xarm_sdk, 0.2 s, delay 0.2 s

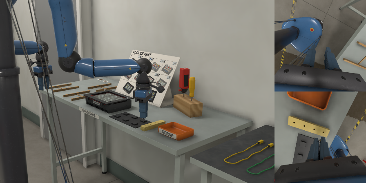R 354 -416 66, 1 -1 -100, -87 -50 0, 8. L 170 229 98, 0 0 -100, 97 25 0, 28. Base. Camera -592 -1504 557, 62 74 -26, 77 -64 0
right.set_servo_cartesian([353.5, -416.3, 65.8, -179.9, -0.7, -60.0])
right.set_gripper_position(70)
left.set_servo_cartesian([170.2, 229.3, 97.9, -179.8, -0.1, 104.7])
left.set_gripper_position(257)
base.move(0.0, 0.0, 0.0)

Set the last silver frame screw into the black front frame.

right.set_servo_cartesian([375.2, -330.0, 91.3, -180.0, -0.2, -60.0])
right.set_gripper_position(0)
left.set_servo_cartesian([169.9, 229.5, 97.9, -179.9, -0.1, 104.7])
base.move(0.1, 0.1, 0.0)
